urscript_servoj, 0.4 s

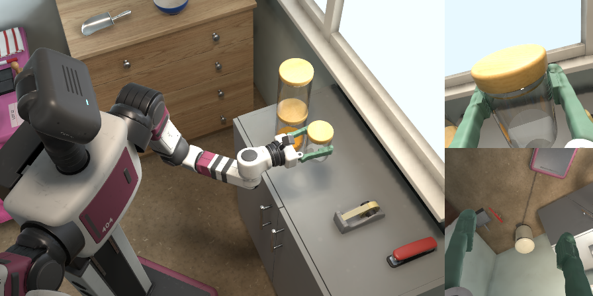R joints 16 138 112 -39 88 -161, 271 -287 547, 0 0 -100, 0 100 0, 100. L joints -4 15 101 -67 -47 -100, 454 445 296, 71 71 -2, 71 -71 0, 69. Torso joints 888. Camera 572 -332 1356, -27 50 -82, 91 40 -6
servoj([0.2790, 2.4154, 1.9609, -0.6843, 1.5365, -2.8056]) # right
rq_move(0) # right
servoj([-0.0736, 0.2673, 1.7552, -1.1676, -0.8203, -1.7384]) # left
rq_move(79) # left
set_torso([0.888])

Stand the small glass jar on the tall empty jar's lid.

servoj([0.2821, 2.4120, 1.9618, -0.6866, 1.5388, -2.8032]) # right
servoj([0.0423, 0.4311, 1.9840, -0.9077, -1.2114, -2.0249]) # left
rq_move(103) # left
